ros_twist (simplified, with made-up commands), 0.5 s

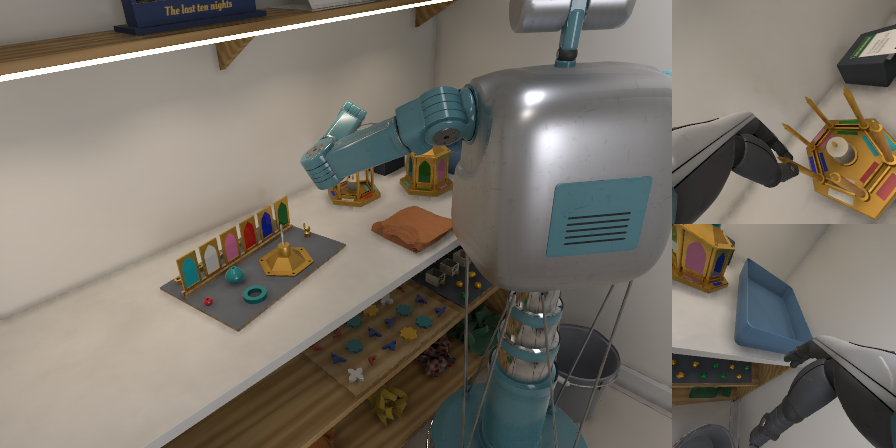R 399 -253 142, 0 0 -100, 100 0 0, 96, tips 15 -12 123, 21 106 124, 4 106 125. L 546 428 133, 2 3 -100, -88 -47 -4, 0, tips 16 -36 124, 16 -56 126, 7 -45 63. Base. Camera -878 512 733, 87 -4 -50, -8 -100 -6

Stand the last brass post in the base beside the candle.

right_twist: {linear: {x: 0.000, y: 0.000, z: 0.000}, angular: {x: 0.00, y: 0.00, z: 0.00}}
right_gripper: {position: 0.096}
right_thumb: {thumb_x: 0.000, thumb_y: 0.000, thumb_z: 0.000}
right_index: {index_x: 0.000, index_y: 0.000, index_z: 0.000}
right_middle: {middle_x: 0.000, middle_y: 0.000, middle_z: 0.000}
left_twist: {linear: {x: -0.001, y: 0.000, z: -0.013}, angular: {x: 0.00, y: 0.00, z: 0.00}}
left_gripper: {position: 0.000}
left_thumb: {thumb_x: -0.001, thumb_y: -0.006, thumb_z: -0.004}
left_index: {index_x: 0.002, index_y: 0.008, index_z: -0.004}
left_middle: {middle_x: 0.000, middle_y: 0.000, middle_z: 0.000}
cmd_vel: {linear: {x: 0.000, y: 0.000}, angular: {z: 0.000}}
